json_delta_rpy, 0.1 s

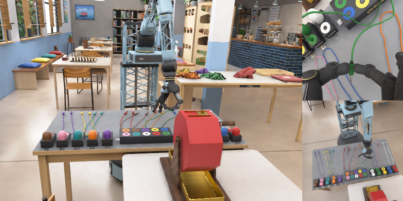R 696 3 111, 34 -3 -94, -71 -66 -24, 6, tips 0 -18 158, 30 107 170, 0 11 160, -30 97 175. Base. Camera 1984 -549 614, -91 29 -31, 30 95 4

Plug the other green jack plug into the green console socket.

{"arm": {"position": {"x": 8.2, "y": -4.7, "z": 4.8}, "rotation": {"roll": -1.6, "pitch": -2.9, "yaw": 1.4}, "grip": 0.00, "index": {"index_x": 0.0, "index_y": -2.2, "index_z": 0.2}}}
